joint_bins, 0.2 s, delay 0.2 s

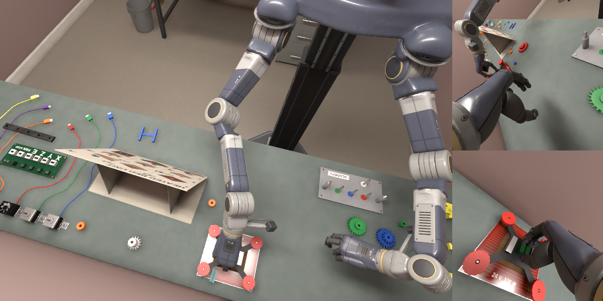R joints 13 61 -60 45 34 -53 26, 710 -122 58, 0 0 -100, 100 7 0, 18, tips 15 28 125, 24 61 126, 7 61 126, -10 43 56, -22 41 51. L joints 25 69 -56 36 88 -96 -97, 585 200 114, 0 0 -100, 23 97 0, 54, tips 15 -12 124, 24 -81 125, 6 -81 125, -10 -40 66, -21 -39 60. Torso joints 622. Base. Camera 789 -143 921, -45 -12 -88, -32 95 3

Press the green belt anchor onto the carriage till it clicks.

131 131 130 135 129 120 127 90 128 123 128 128 134 128 128 133 128 128 127 129 128 128 129 128 128 128 128 128 128 128 143 128 128 128 128 128 128 128 128 128 128 128 128 128 128 128 128 128 128 128
